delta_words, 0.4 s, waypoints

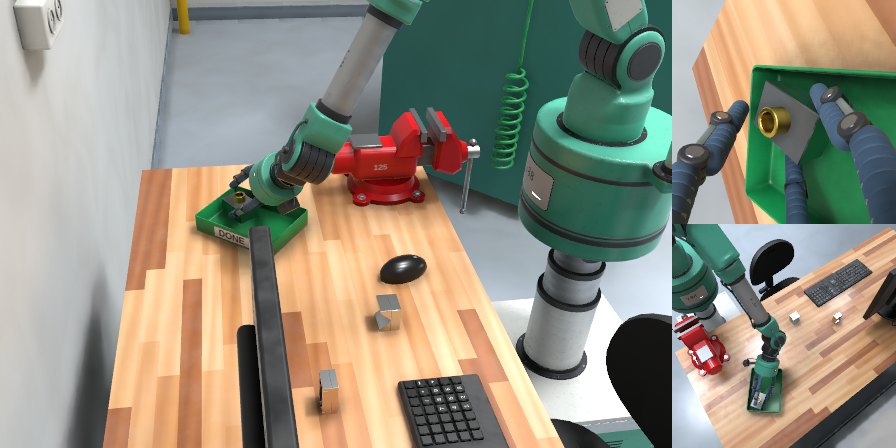R -185 851 1324, -51 67 54, 86 37 34, 65. Camera 894, 1 57 82, 100 -3 0

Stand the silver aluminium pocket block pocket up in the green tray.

R right 3 up 46 near 9 tipaway 0
